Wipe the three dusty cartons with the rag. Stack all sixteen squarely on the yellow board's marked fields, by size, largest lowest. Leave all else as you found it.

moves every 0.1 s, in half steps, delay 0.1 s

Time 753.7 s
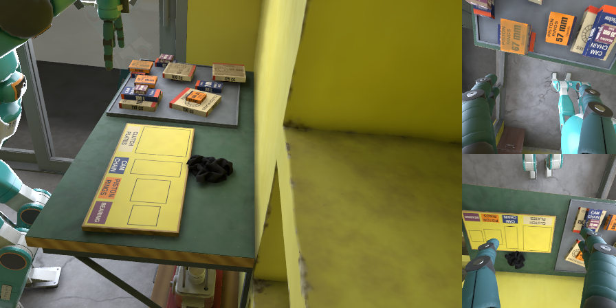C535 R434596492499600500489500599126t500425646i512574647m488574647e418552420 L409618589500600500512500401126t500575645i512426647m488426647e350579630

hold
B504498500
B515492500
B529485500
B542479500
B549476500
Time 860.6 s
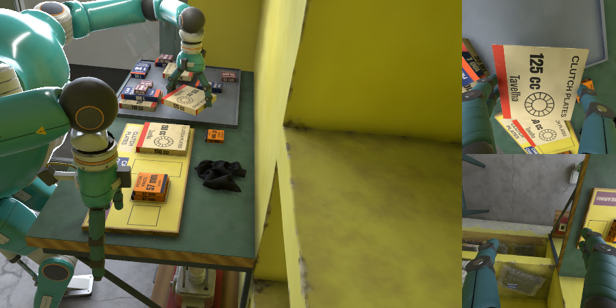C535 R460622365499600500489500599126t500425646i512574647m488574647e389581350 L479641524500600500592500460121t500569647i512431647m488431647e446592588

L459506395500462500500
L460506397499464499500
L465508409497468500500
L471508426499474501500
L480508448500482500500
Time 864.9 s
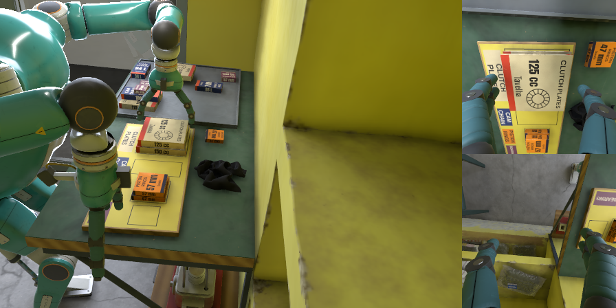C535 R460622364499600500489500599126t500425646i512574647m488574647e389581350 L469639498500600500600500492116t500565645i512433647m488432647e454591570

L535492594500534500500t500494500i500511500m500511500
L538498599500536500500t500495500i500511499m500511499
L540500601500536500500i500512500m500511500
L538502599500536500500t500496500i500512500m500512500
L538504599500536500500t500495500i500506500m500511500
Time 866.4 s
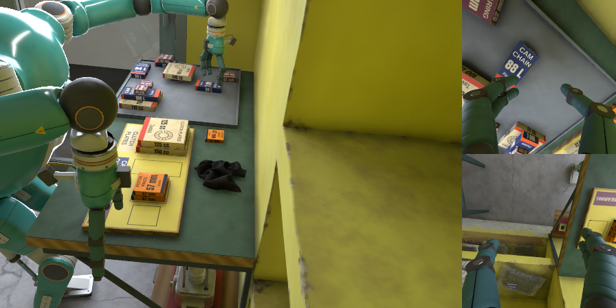C535 R460622364499600500489500599126t500425646i512574647m488574647e389580350 L499642578500600500548500412063t500541646i512461647m488462647e431593606

L538508599501536499500
L537510598501536499500
L538510596501536499500
L534510584503532500500
L529510571503526500500
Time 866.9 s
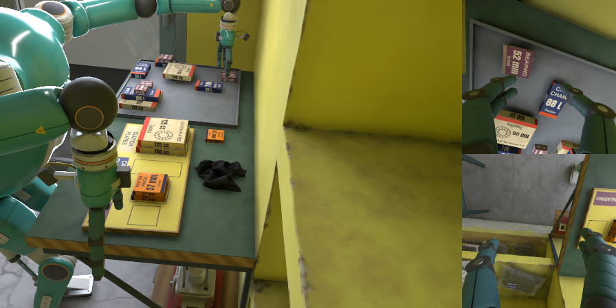C535 R460622365499600500489500599126t500425646i512574647m488574647e389580350 L508645604499600499518499402071t500545646i512456646m488457647e435594602

L521510550501520499500
L515508531501514499500
L508506515
hold
hold
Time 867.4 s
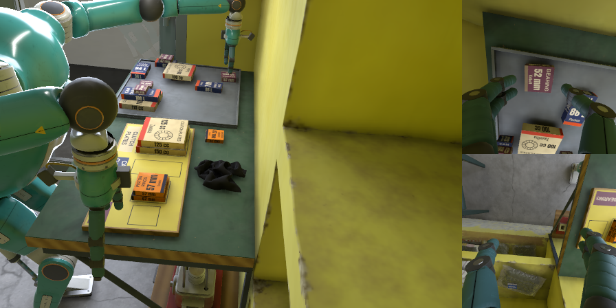C535 R460622364499600500489500599126t500425646i512574647m488574647e389580350 L512647612500600500507500400072t500545646i512456646m488457647e439595597

hold
hold
L500512500500502500500
L500524500
L499536499500502500500
L500540500
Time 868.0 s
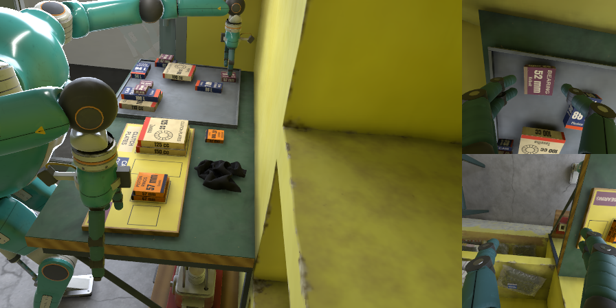C535 R460622364499600500489500599126t500425646i512574647m488574647e389580350 L512651612500600500506500400072t500545646i512456646m488457647e439597598

L500532500500502500500
L500522500
L500510500
hold
hold
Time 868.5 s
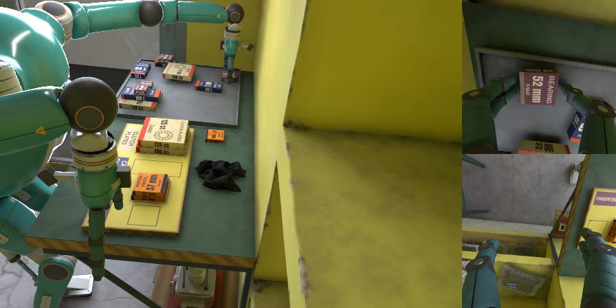C535 R460622364499600500489500599126t500425646i512574647m488574647e389580350 L512656612500600500505500400072t500545646i512456646m488457647e438599598

Lt500496500i500504500m500504500
Lt500488500i500512500m500512500
Li500512500m500512500
Lt500493500i500507500m500506500
Lt500496499m500503499
Lt500489498i500507499m500507499
Lt500482496i500512498m500513498
Lt500483496m500513498
Lt500481495i500515497m500515497
Lm500516497
Lt500482496
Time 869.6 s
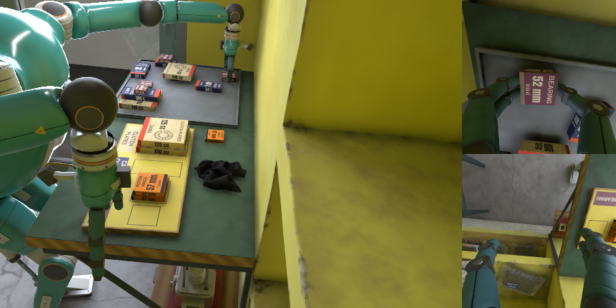C535 R460622364499600500489500599126t500425646i512574647m488574647e389580350 L512656612500600500505500400053t500535645i512465646m488465646e438599598

Li500515497
hold
L500498500
L500496500
L500484500
L498472496
L495458479500494500500
L492450456500490500500
L485458428500484500500
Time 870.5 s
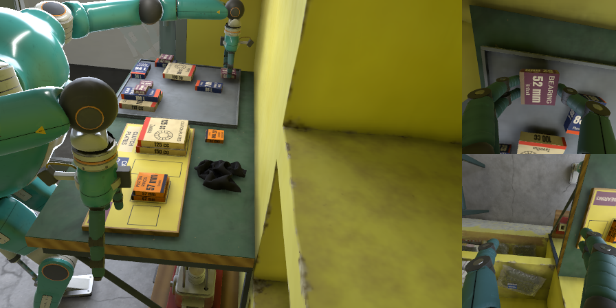C535 R460622365499600500489500599126t500425646i512574647m488574647e389580350 L511649609500600500508500400053t500535645i512465646m488465646e437596600

L477470407499478499500
L476480395497474500500
L476486395499474501500
L475488392499474501500
L475488392499474501500
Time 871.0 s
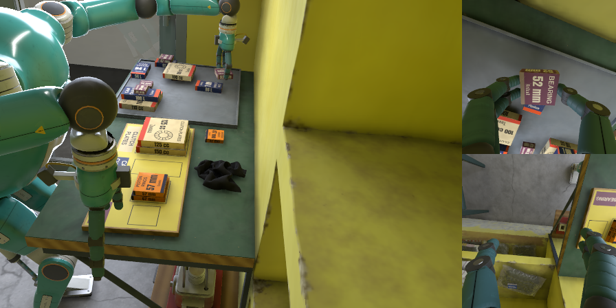C535 R460622364499600500489500599126t500425646i512574647m488574647e389580350 L505643583500600501529500404053t500535645i512465646m488465646e434594602

L477490390499474501500
L475490392500474500500e521492478
L477490393500474500500
L477490393497474500500
L477488393497474500500
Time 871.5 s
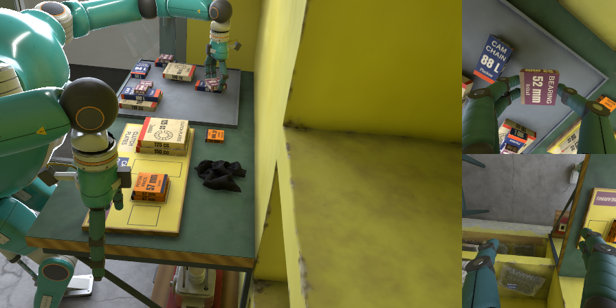C535 R460622364499600500489500599126t500425646i512574647m488574647e389581350 L499640554500600501551500414053t500535645i512465646m488465646e440593596

L476490395500474500500
L476492395500474500500
L477492393499474501500
L477492393499474501500
L477492393500474500500
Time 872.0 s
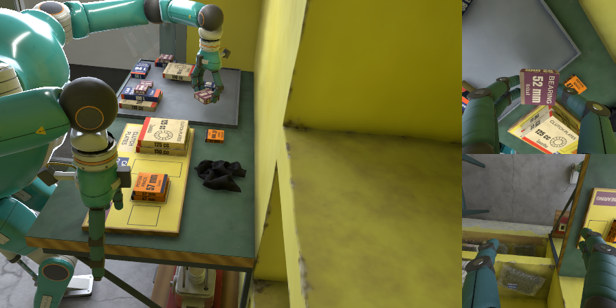C535 R460622364499600500489500599126t500425646i512574647m488574647e389581350 L493638525500600500570500429053t500535645i512465646m488465646e449593581

L477494393500474500500
L477496393499474501500
L475498392499474501500
L476500395499474499500
L476500395499474499500
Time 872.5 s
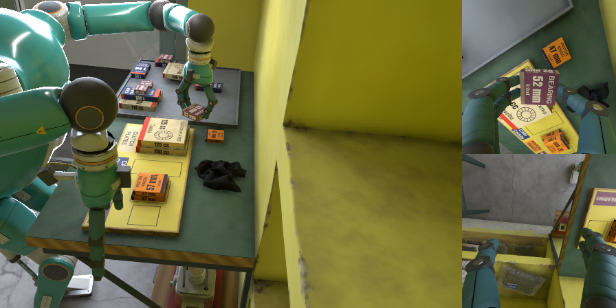C535 R460622364499600500489500599126t500425646i512574647m488574647e389581350 L487637496499600500585501448053t500535645i512465646m488465646e457592560

L477500393499474499500
L475500392500474500500
L477502393500474500500
L478504395499474499500
L477508396499476499500
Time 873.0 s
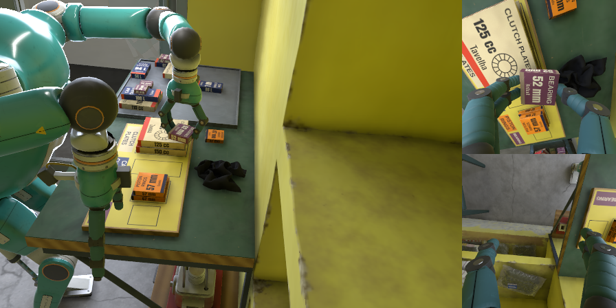C535 R460622364499600500489500599126t500425646i512574647m488574647e389581350 L480637467499600500596501470053t500535645i512465646m488465646e457590534

L477510396499476499500
L476512395499474499500
L479514403500476500500
L482514414500480500500
L485512434499484499500
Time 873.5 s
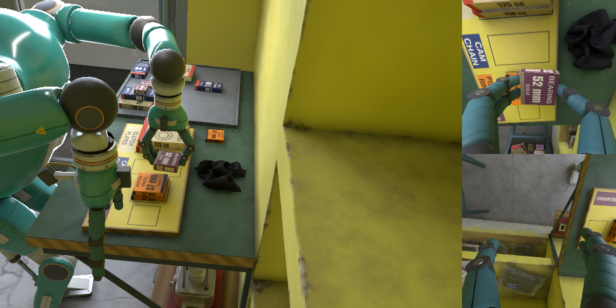C535 R460622364499600500489500599126t500425646i512574647m488574647e389581350 L474641439499600500600501493053t500535645i512465646m488465646e448590506

L489510454499488499500
L495506476
L500502492
hold
hold
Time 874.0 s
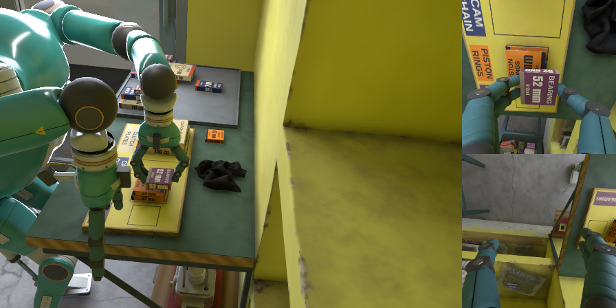C535 R460622364499600500489500599126t500425646i512574647m488574647e389581350 L473643431499600500600501500053t500535645i512465646m488465646e444591499

hold
B498495500
B493487500
B489478500
L497498494501500499500 B487474500
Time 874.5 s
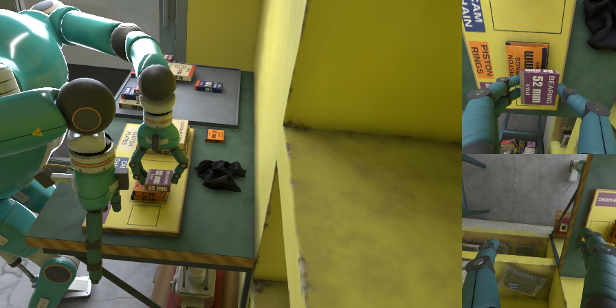C535 R459622360499600499489500599126t500425646i512574647m488574647e387581345 L471643426499600500600501500053t500535645i512465646m488465646e442591494

B487474500
B489478500
B494486500
L500500503
hold
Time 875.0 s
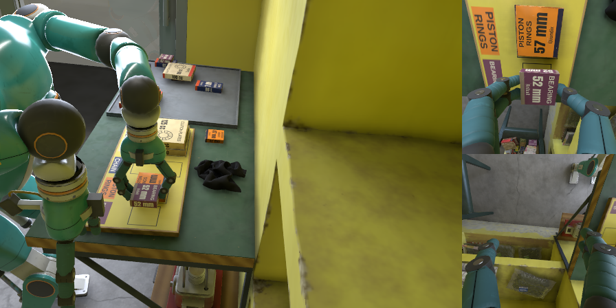C535 R455622348500600500489500599126t500425646i512574647m488574647e384581334 L467643415500600500600500500053t500535645i512465646m488465646e438590484

hold
hold
hold
hold
hold
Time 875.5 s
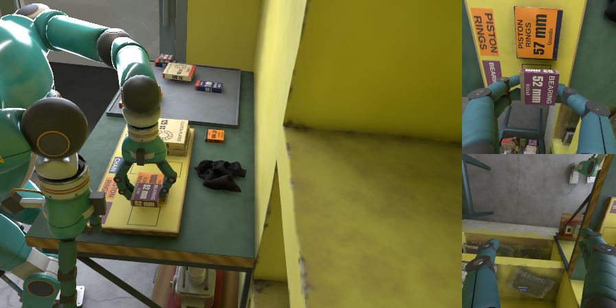C535 R455622349499600500489500599126t500425646i512574647m488574647e384581335 L467643416500600500600500500053t500535645i512465646m488465646e438590484

L496508496
L491520492
L491534492
L493542493
L496540496
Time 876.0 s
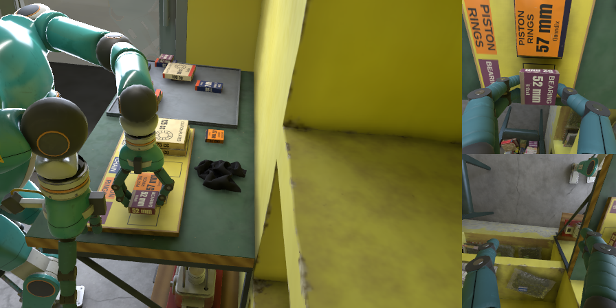C535 R455622349499600500489500599126t500425646i512574647m488574647e384581335 L466650414500600500600500500053t500535645i512465646m488465646e438594483

L499532499
L500520500
L500512500
hold
hold
